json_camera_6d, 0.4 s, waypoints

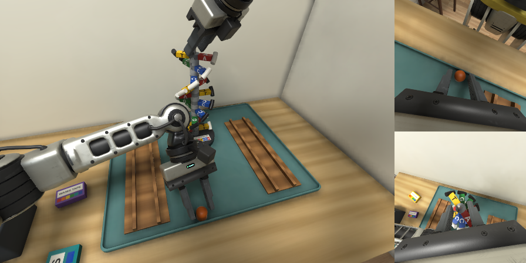R -3 -197 420, -46 28 85, 70 -47 53, 34. L 8 172 403, 28 95 12, -89 30 -35, 37. Base. Head -12 42. Camera 429, 0 -75 -66
{"right": {"position": [-0.003, -0.197, 0.420], "rotation": [-0.547, -0.837, -0.024, 0.701, -0.474, 0.533], "gripper": 0.034}, "left": {"position": [0.008, 0.172, 0.403], "rotation": [0.364, 0.006, -0.931, -0.888, 0.305, -0.345], "gripper": 0.037}, "base": [0.000, 0.000, 0.000], "head": [-0.210, 0.726]}

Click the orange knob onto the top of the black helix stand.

{"right": {"position": [0.039, -0.206, 0.383], "rotation": [-0.553, -0.833, -0.029, 0.694, -0.480, 0.537], "gripper": 0.041}, "left": {"position": [0.008, 0.177, 0.408], "rotation": [0.364, 0.006, -0.931, -0.887, 0.305, -0.345], "gripper": 0.037}, "base": [0.000, 0.000, 0.000], "head": [-0.210, 0.726]}
